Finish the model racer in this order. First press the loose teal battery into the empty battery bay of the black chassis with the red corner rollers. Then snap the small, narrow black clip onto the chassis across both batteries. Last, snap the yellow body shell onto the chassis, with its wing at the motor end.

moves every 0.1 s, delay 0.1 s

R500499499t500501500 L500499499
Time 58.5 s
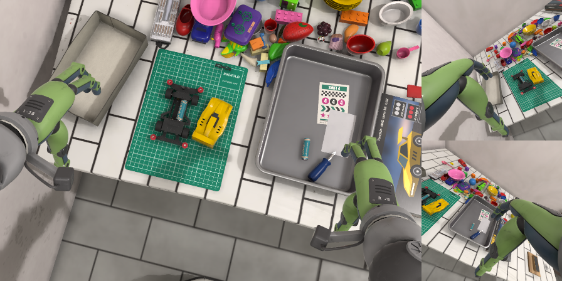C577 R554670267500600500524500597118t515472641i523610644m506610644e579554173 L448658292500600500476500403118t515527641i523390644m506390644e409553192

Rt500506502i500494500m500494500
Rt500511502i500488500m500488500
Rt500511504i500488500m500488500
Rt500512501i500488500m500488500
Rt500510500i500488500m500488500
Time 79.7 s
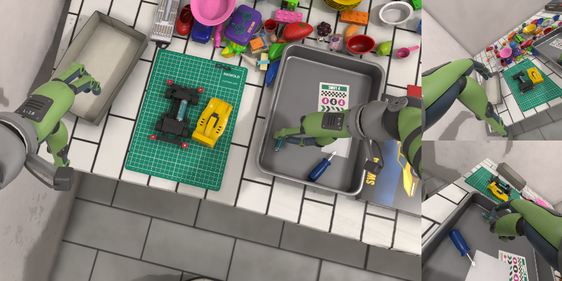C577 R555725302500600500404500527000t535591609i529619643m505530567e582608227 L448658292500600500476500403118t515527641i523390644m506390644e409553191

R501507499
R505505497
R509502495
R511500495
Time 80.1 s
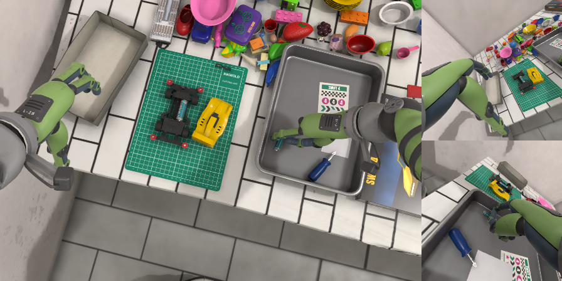C577 R555728302500600500404500527000t535591609i529619643m505530567e583610227 L448658292500600500476500403118t515527641i523390644m506390644e409553191

R513499494
R513499494
R512499494
R510499495
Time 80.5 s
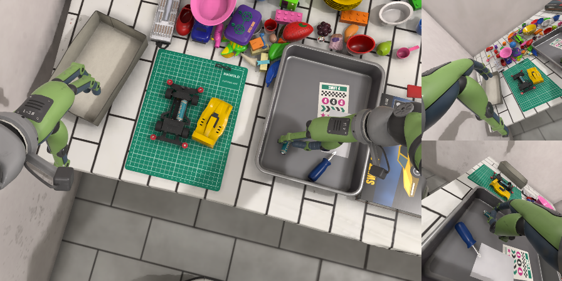C577 R559728300500600500404500527000t535591609i529619643m505530567e585609226 L448658292500600500476500403118t515527641i523390644m506390644e409553191

R509499496e501499499
R507498497
R503495498
R499491500
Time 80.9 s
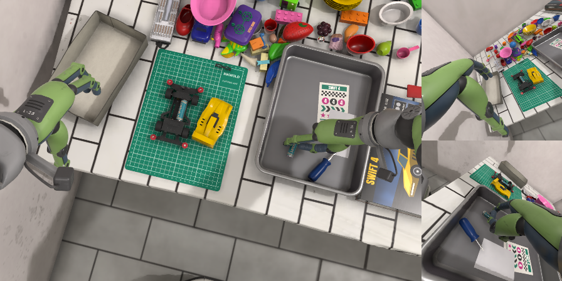C577 R562728299500600500404500527000t535591609i529619643m505530567e586609226 L448658292500600500476500403118t515527641i523390644m506390644e409553191

R496484501
R492478503
R486473505
R479472507
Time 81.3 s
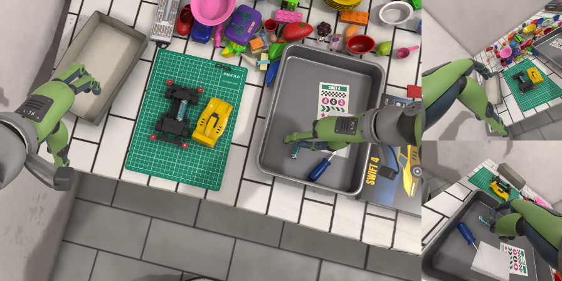C577 R560723300500600500404500527000t535591609i529619643m505530567e586606225 L448658292500600500476500403118t515527641i523390644m506390644e409553191

R477476503500501499500
R477482497500502498500
R479488493499503497500
R480493492499503498500
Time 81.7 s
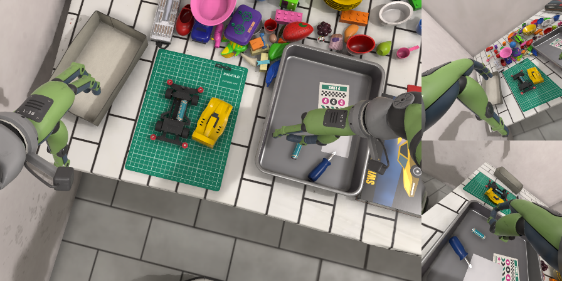C577 R553715301501600500404501529000t535591609i529619643m505530567e581600224 L448658292500600500476500403118t515527641i523390644m506390644e409553191

R485497494
R492498496500501499500
hold
hold
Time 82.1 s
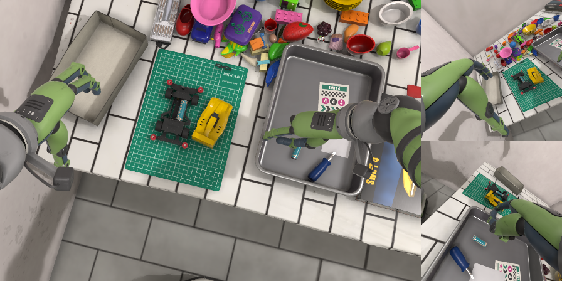C577 R549714299503600499405503531000t535591609i529619643m505530567e578597223 L448658292500600500476500403118t515527641i523390644m506390644e409553191

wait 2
Rt500491510i499499500m500499505
Rt497465529i497496500m500502529
Rt489425538i495494500m500532564
Rt484402524i495494500m500566567
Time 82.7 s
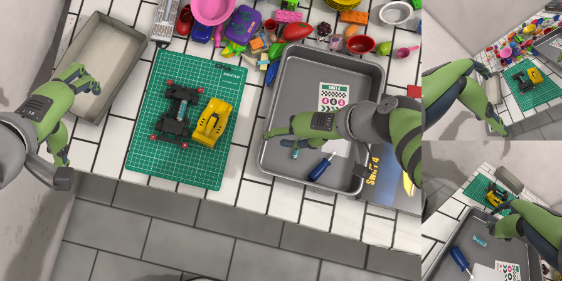C577 R548714299504600499405504531000t534572628i527616644m505528586e577596223 L448658292500600500476500403118t515527641i523390644m506390644e409553191

Rt484424508m501576544
Rt489451494
Rt495477494m501524501
hold
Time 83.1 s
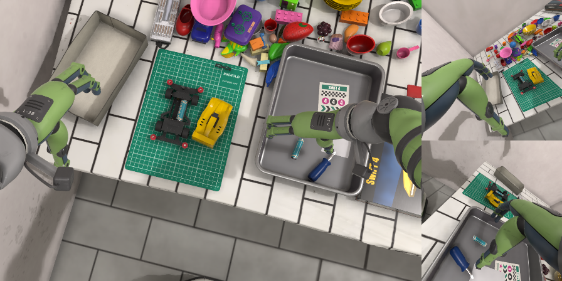C577 R548714299504600499405504531113t516480644i523611644m506605644e577596223 L448658292500600500476500403118t515527641i523390644m506390644e409553191

hold
Rt499503501i500497500m500497500
R500500499t500509502i500491500m500491500
R500501499500501500500t500512504i500487500m500488500
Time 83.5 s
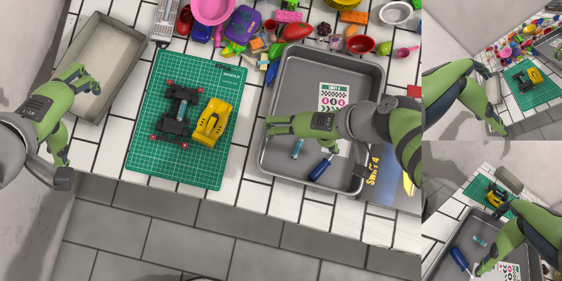C577 R548714299504600499405504531118t515475642i523609644m506608644e577596223 L448658292500600500476500403118t515527641i523390644m506390644e409553191

R500502499t500511502i500487500m500488500
R500502499t500510500i500487500m500488500
R500502499500501500500i500487501m500488500
R500502499t500505499i500488500m500488500
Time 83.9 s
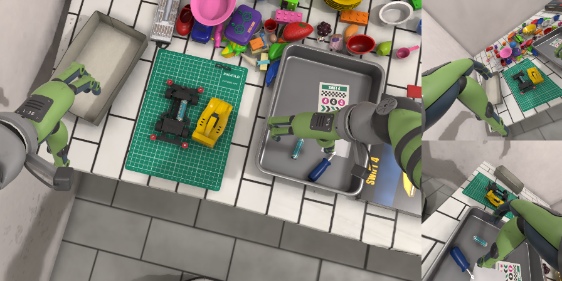C577 R548715299504600499405504531088t516489644i523592644m506592644e577597223 L448658292500600500476500403118t515527641i523390644m506390644e409553191

R500502499500501499500t499506500i500488500m500488500
R500502499500501499500t500506499i500488500m500488500
R500502499500502499500t500509500i500488500m500488500
R500503499t500508501i500488500m500488500
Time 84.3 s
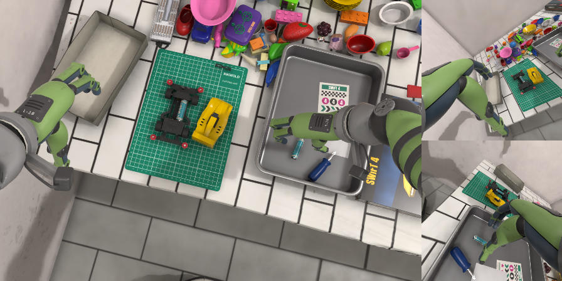C577 R548716299504600499406505533067t515494644i523576644m506577644e577597223 L448658292500600500476500403118t515527641i523390644m506390644e409553191

R500503499t500510501i500488500m500488500
R500503499500501500500t500510501i500495500m500494500
R500503499t500512501i500495500m500494500
R500503499500502499500t500512501
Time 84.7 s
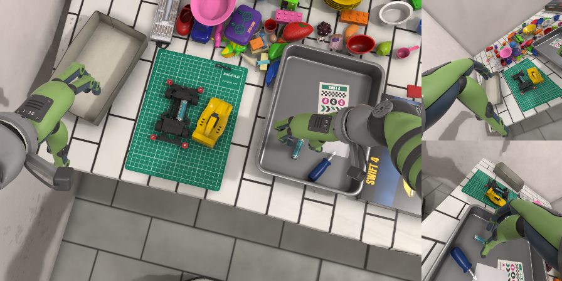C577 R548717299505600499406505534044t515506646i523565644m506565644e577597223 L448658292500600500476500403118t515527641i523390644m506390644e409553191

R500503499t500512501
R500503499500502499500t500505501i499496499m500498499
R500504499t500501500i500499500m500500499
R500504499500502500500t500501500i500499500m500500499
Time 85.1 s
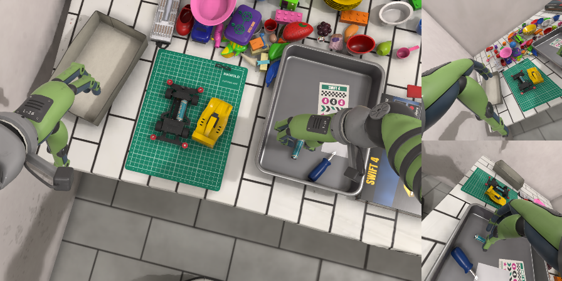C577 R548718299506600498407506536028t515518647i523560644m506561644e576598224 L448658292500600500476500403118t515527641i523390644m506390644e409553191

R499504499t500511500i499495498m500497499
R499503499499502499500t500501500i500501500m500501501
R500503499t500503500i500500499m500499500
R500503500500502499500t500497500i501504502m500502501
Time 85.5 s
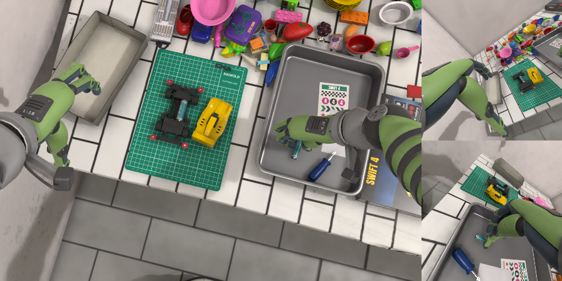C577 R548720298506600497408507538023t515522647i523559643m506561643e576598224 L448658292500600500476500403118t515527641i523390644m506390644e409553191

R501504499i500502501
R500504499500502500500
R500504499
R500502499500501499500
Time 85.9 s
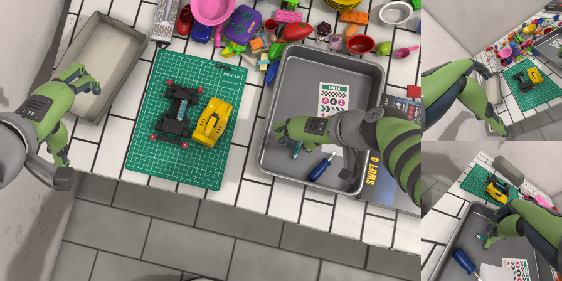C577 R548722298507600497408507540026t515520647i523562644m506562644e576599224 L448658292500600500476500403118t515527641i523390644m506390644e409553191

hold
hold
hold
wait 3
R500505500500499500500e497506504
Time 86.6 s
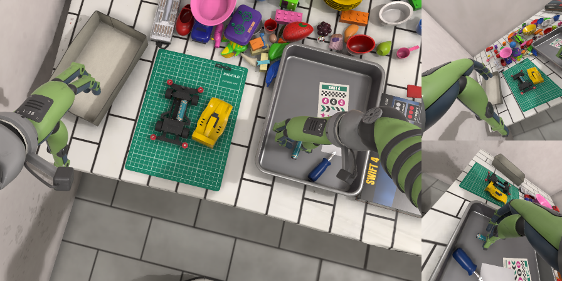C577 R548722298508600497409508540026t515520647i523562644m506562644e575599225 L448658292500600500476500403118t515527641i523390644m506390644e409553191

R500512500500497500500e497512507
R500515500500496500500
R500514500500496500500
R500508499
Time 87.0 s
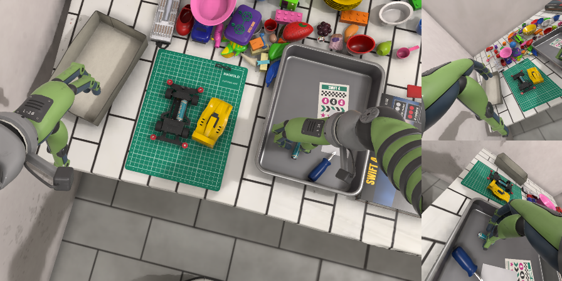C577 R548726299508600497408508537026t515520647i523562644m506562644e575602226 L448658292500600500476500403118t515527641i523390644m506390644e409553191

hold
R500501499
Rt500501500i500497500m500497500
Rt500504500i500495500m500495500
Ri500495500m500495500
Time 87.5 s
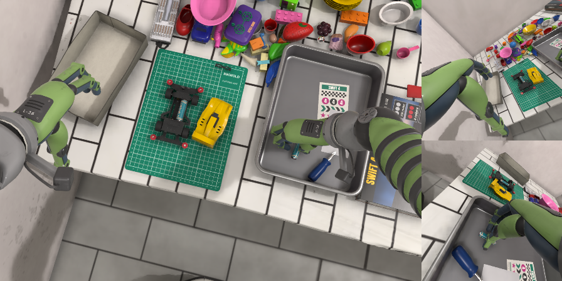C577 R548728299508600497407508536026t515520647i523561644m506561644e575604227 L448658292500600500476500403118t515527641i523390644m506390644e409553191

Ri500495500m500495500
Rt500503500i500495500m500495500
Rt500503499i500495500m500495500
Ri500495500m500495500
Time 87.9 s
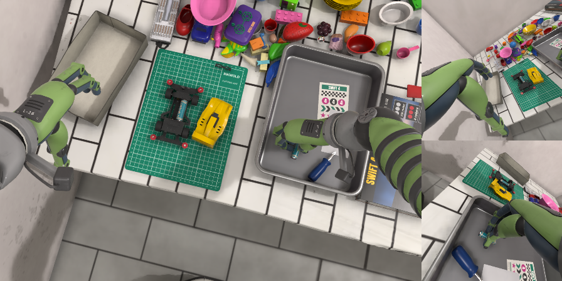C577 R548728299508600497407508536015t515524647i523554644m506555644e575604227 L448658292500600500476500403118t515527641i523390644m506390644e409553191

Rt500498500i500500499m500495500
Rt500502500i500498499m500499499
Rt500505500i499497498
Rt500507500
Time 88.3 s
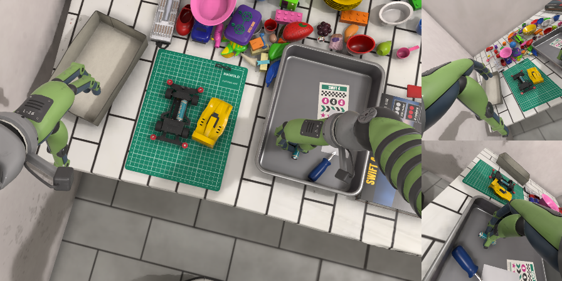C577 R548728299508600497407508536013t515523647i523552644m506551644e575604227 L448658292500600500476500403118t515527641i523390644m506390644e409553191

Rm500499499
Rt500505500i500497499m500498499
hold
hold
R500489499
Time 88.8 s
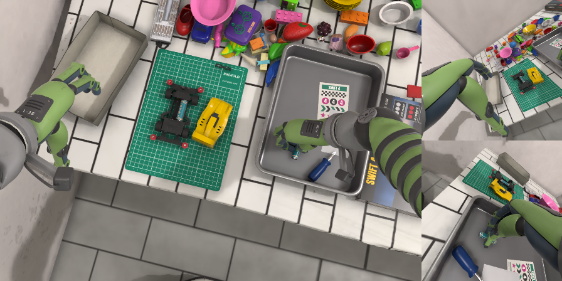C577 R548728299508600497407508536012t515525646i523552644m506552644e575604227 L448658292500600500476500403118t515527641i523390644m506390644e409553191

R500477499
R497461500
R493453502
R477457507500499500500
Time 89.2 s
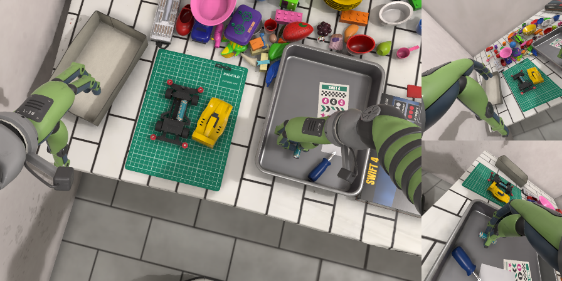C577 R548722299508600497407508536012t515525646i523552644m506552644e574600225 L448658292500600500476500403118t515527641i523390644m506390644e409553191

R460466512499498499500e468489499
R446480517e458502507
R440490519499498499500e454511511
R437497520500498499500
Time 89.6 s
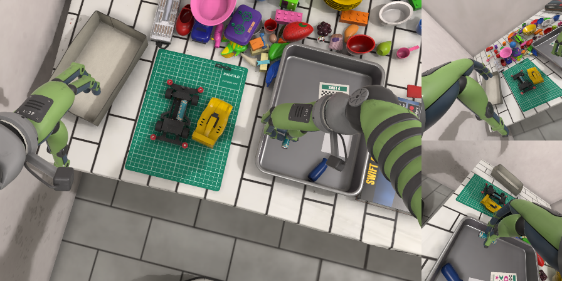C577 R537710302508600497406509534012t515525646i523552644m506552644e566594224 L448658292500600500476500403118t515527641i523390644m506390644e409553191

R437499520500497498500
R437499520500497498500
R437499520500497498500
R436499520
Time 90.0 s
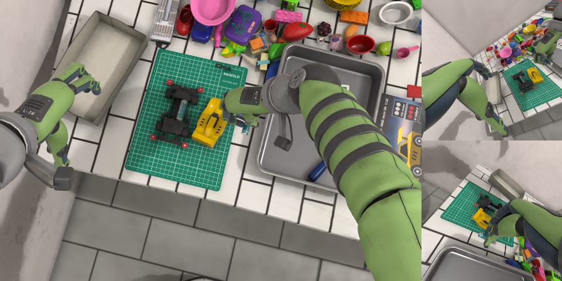C577 R516709309511599496406511531012t515525646i523552644m506552644e550601228 L448658292500600500476500403118t515527641i523390644m506390644e409553191

R436499520500498499500
R439499519500498499500t502504500
R443501518500497499500
R450506515
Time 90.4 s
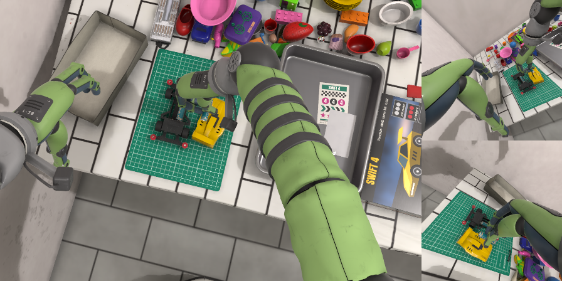C577 R494709317512599496405513529011t515525646i523552644m506552644e536613231 L448658292500600500476500403118t515527641i523390644m506390644e409553191

R459513512501498499500
R474520508
R486524504
R496522501
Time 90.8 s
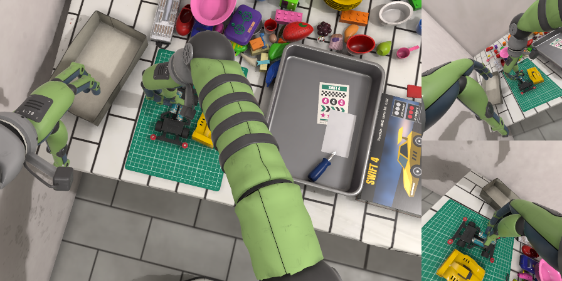C577 R479713321514599496405515526011t516526646i523552644m506552644e526632233 L448658292500600500476500403118t515527641i523390644m506390644e409553191

R499518499
R500510499
hold
hold
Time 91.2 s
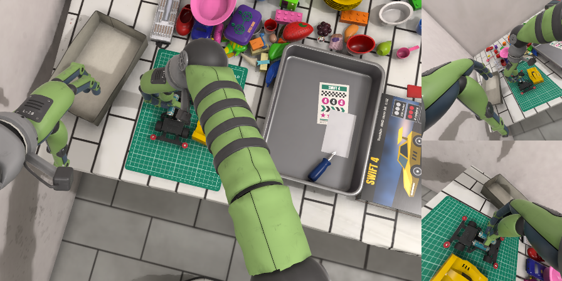C577 R478720322514599496405514526011t516526646i523552644m506552644e525639233 L448658292500600500476500403118t515527641i523390644m506390644e409553191

Rt499504500i499496498
hold
hold
hold
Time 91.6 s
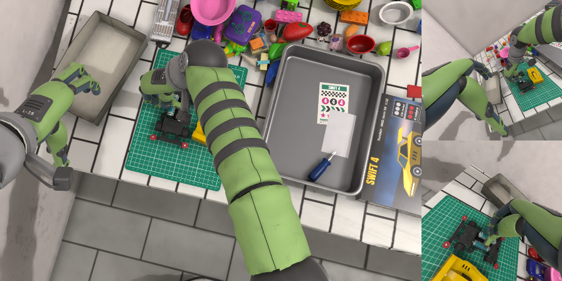C577 R478720322514599496405514526011t515526646i523551643m506552644e525639233 L448658292500600500476500403118t515527641i523390644m506390644e409553191

hold
hold
R501498499
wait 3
R502501498
R502503497
R502504497500501500500
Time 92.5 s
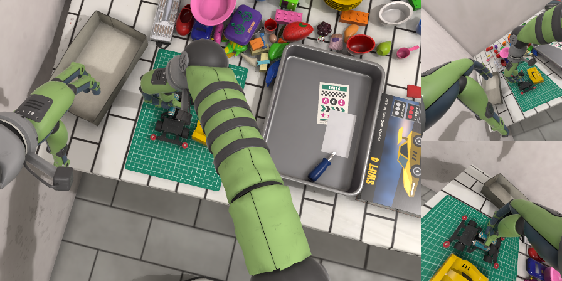C577 R478720322514599496405514526011t515525646i523551643m506552644e525639233 L448658292500600500476500403118t515527641i523390644m506390644e409553191

R502504498
R501503498
hold
Rt501504500i500497499
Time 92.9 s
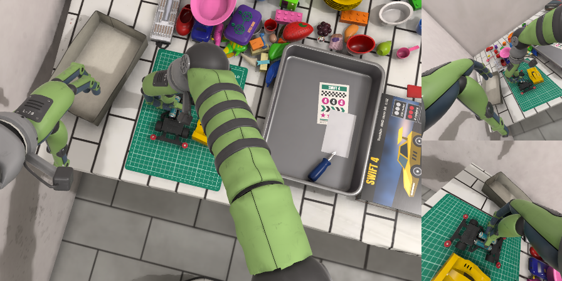C577 R479722322514599496405514527011t515525646i523551643m506552644e525638233 L448658292500600500476500403118t515527641i523390644m506390644e409553191

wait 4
R501499499
hold
R501501499
hold
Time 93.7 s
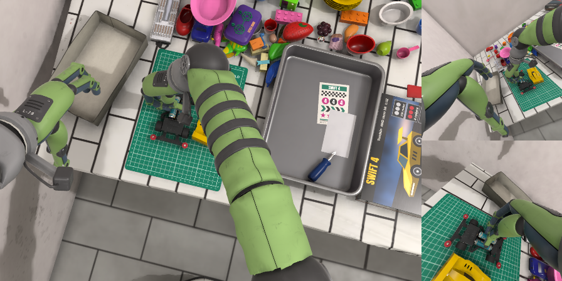C577 R479722322514599496405514527011t515525646i524551643m506552644e525638233 L448658292500600500476500403118t515527641i523390644m506390644e409553191

R501502499
R501502499t501503500i499498499
Rt500501500i500499500m500499500
Rt500499500i500501500m500501500
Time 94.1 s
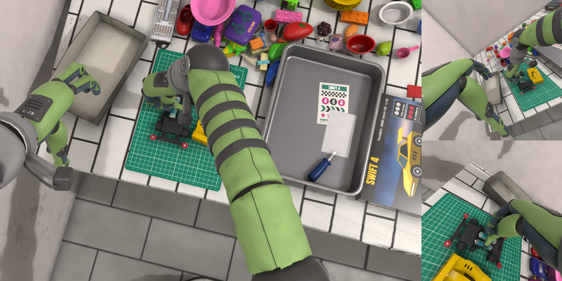C577 R479723322514599496405514527011t515525646i523551643m506552644e525639233 L448658292500600500476500403118t515527641i523390644m506390644e409553191

Rt500498500i500501500m500502500
Rt500498500i500502500m500502500
hold
Rt500498500i500502500m500502500
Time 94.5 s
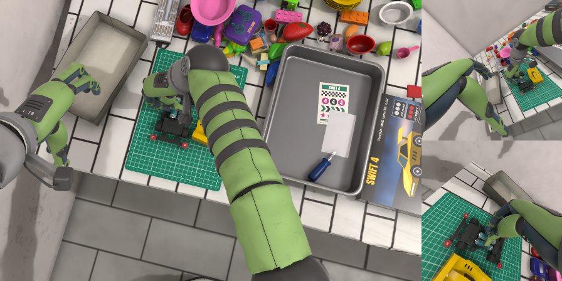C577 R479723322514599496405514527014t515524647i523553643m506554644e525640233 L448658292500600500476500403118t515527641i523390644m506390644e409553191

R500496499
R500494499
R500490499i500501500m500501500
R501489498t500501500i500503500m500502500
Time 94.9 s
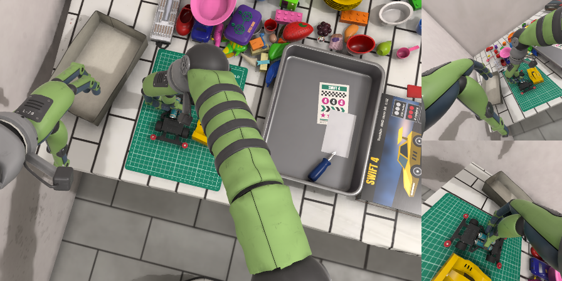C577 R479722322514599496405514527018t515522647i523555643m506556644e525639233 L448658292500600500476500403118t515527641i523390644m506390644e409553191

R501491498m500502500
hold
hold
hold
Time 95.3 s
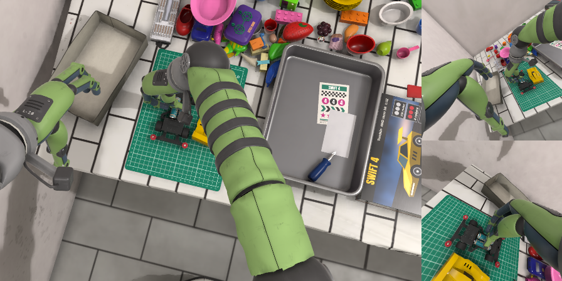C577 R479720321514599496405514527019t515523647i523558643m506558644e525637233 L448658292500600500476500403118t515527641i523390644m506390644e409553191

R502499499501499504500t500505500i500496501m500495500
R502500498502499507500e509487501
R503499498502499507500t500505500i500495500m500495500
R501499498t500504500i500496500m500496500
R501501499t499500500i499498499m500499500
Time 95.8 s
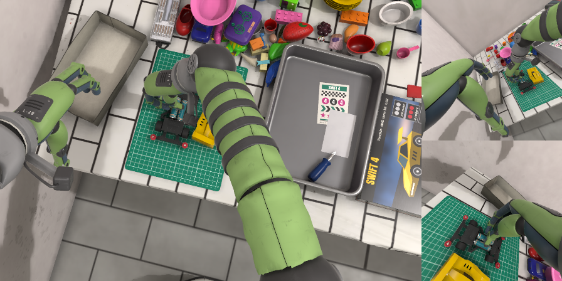C577 R479720321508600498404509527011t515528647i523554644m506553644e528633234 L448658292500600500476500403118t515527641i523390644m506390644e409553191

R500503499500500501500t500504500i499496499m500498499
R501505499t500501500i500499500m500499500
R501505499i500499500m500499500
R501505499t500504500i500498499m500498500
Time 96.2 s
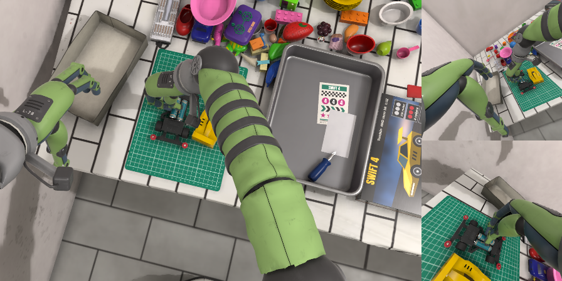C577 R479722321507600498404507526004t515531647i523550643m506550643e528633234 L448658292500600500476500403118t515527641i523390644m506390644e409553191

R500506499t500505500i499497499m500498499
R500506499m500498499
R501506499i500498500m500497499
Rt500504499m500499499
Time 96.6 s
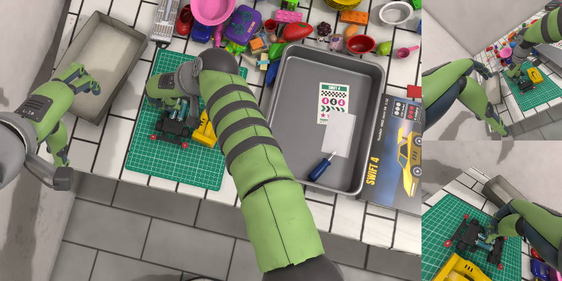C577 R479724321507600498404507526001t515533647i522547643m506549643e528635234 L448658292500600500476500403118t515527641i523390644m506390644e409553191

Rt500499499i501503501m500502501
Rt500498500m500503501
Rt500498500i500504501
Rt500498500
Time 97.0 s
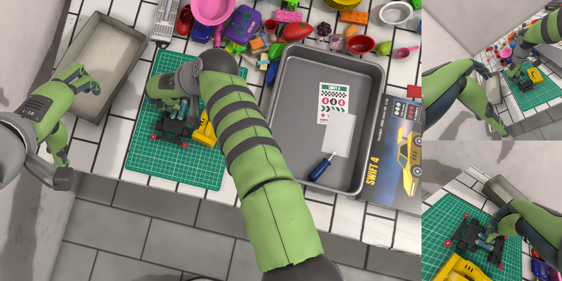C577 R479724321507600498404507526001t515533646i523549644m506549643e528636234 L448658292500600500476500403118t515527641i523390644m506390644e409553191

Rt500498500i500501500
hold
R501502498
hold
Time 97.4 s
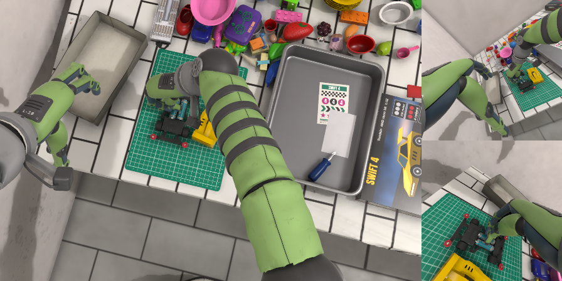C577 R479724321507600498404507526003t515532646i523551644m506550644e528636234 L448658292500600500476500403118t515527641i523390644m506390644e409553191

hold
R501499499
Rt500498500
hold
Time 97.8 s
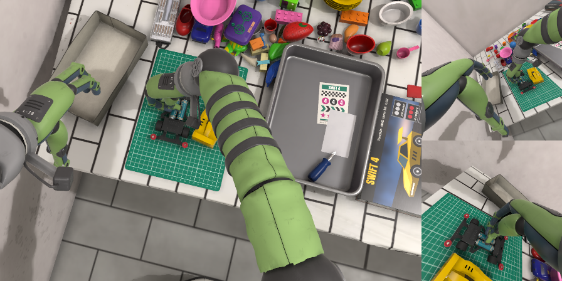C577 R479724321507600498404507526003t515532646i523551644m506550644e528635234 L448658292500600500476500403118t515527641i523390644m506390644e409553191

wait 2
R500494499t499498500 L507504504t500498501i500502500m500502500
R500488499 L513510510t500493502i500508500m500508500
R500484499 L520516517499501500500t500489502i500512500m500512500
R500481499t500497500i500503500m500503500 L524519521t500490502i500512500m500512500
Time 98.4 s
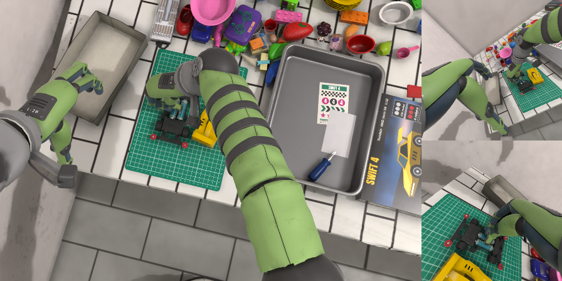C577 R479723321507600498404507526005t515531646i523551644m506550644e528635234 L450659293500600500476500403117t515525642i523393644m506392644e409554194

R501475499t500496500i500504500m500505500 L527521524t500492503i500512500m500512500
R503468498t501498500i500503500m500503500 L528522524500501501500t500490500i500512500m500512500
R515464493t500493500i500506500m500507500 L528522525t500492499i500512500m500512500
R529464487500501501500t500497500i500502500m500502500 L528521525500501500500i500512500m500512500
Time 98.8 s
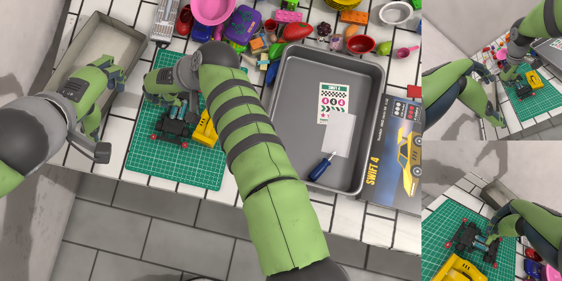C577 R479715321507600498404507526011t515528646i523554644m506554644e529629233 L458666301500600498475498403089t515513645i523409644m506408644e413557207

R546473480501502502500t500493500i500506500m500506500 L527522524499501500500t500495500i500512500m500512500
R556483476501503502500t500497500i500502500m500502500 L527522524t500493499i500512500m500512500
R562491473500503502500t500494500i500505500m500505500e545452488 L527522524t500491499i500512500m500512500
R562493472500503502500t500497500i500502500m500502500 L528522525500501500500t500493501i500512500m500512500
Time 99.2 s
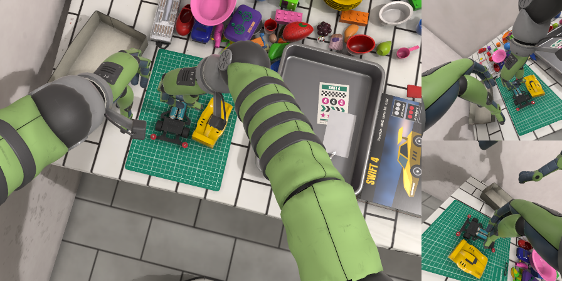C577 R492706316505600499404505528021t515523647i523560644m506560644e539609230 L467674309499600497474497404067t515506644i523424644m506424644e419563219

R563494472500502502500t500495500i500504500m500504500 L528522525t500490501i500512500m500512500
R562495473500502502500t500497500 L527522525500501500500t500488502i500512500m500512500
R560495475500502502500t500497500i500503500m500503500 L528521524500501500500t500488501i500506500m500505500
R555495476500502502500t500497500i500502500m500502500 L527521524t500488501i500505500m500505500
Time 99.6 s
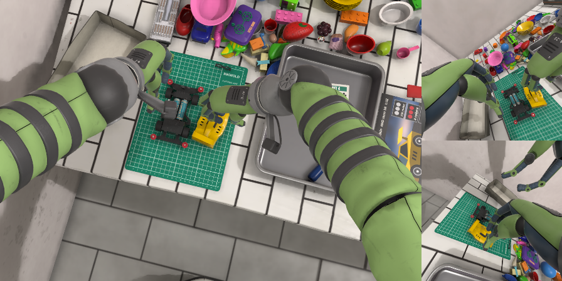C577 R513704307503600500405502531030t515519647i523563644m506564644e556596225 L476682318499600496473496404040t515494646i523439644m506439644e427569230

R548495479500502501500i500502500e534484487 L528522524500501500500t500488501
R542496481500502501500m500502500e527487488 L527522525500501501500t500488500
R534497485i500501500 L527522525t500497500i500503499m500502499
R527498488500501501500 L527522525500501500500t500486500i498510496m500505497
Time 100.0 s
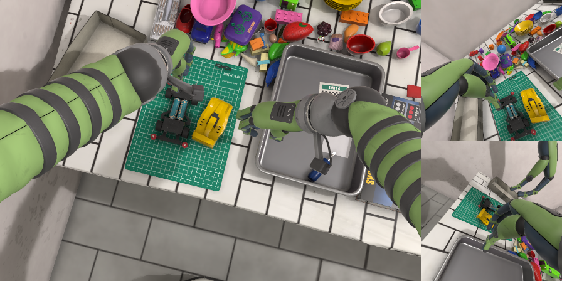C577 R530703300501600500406501534035t515516647i523566644m506566644e569589220 L486690327499600495472495404021t515480647i523444644m506444644e434578240

R517498492 L527522524500501500500t500497500i500499500m501500500
R508499496 L527523524499501500500t500492500i500502499m500501500
L527523524t500502499i501494502m500497501
L527523524500501500500m500498501
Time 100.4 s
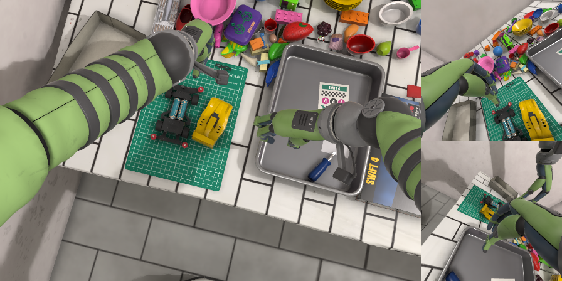C577 R537702297500600501406500534036t515516647i523566644m506567644e574588218 L495698335498600494471494405011t515472647i523447643m506446643e440588249

R500499499 L525525523500501500500
L524527521
L519532518500501500500e515542518
L515535514
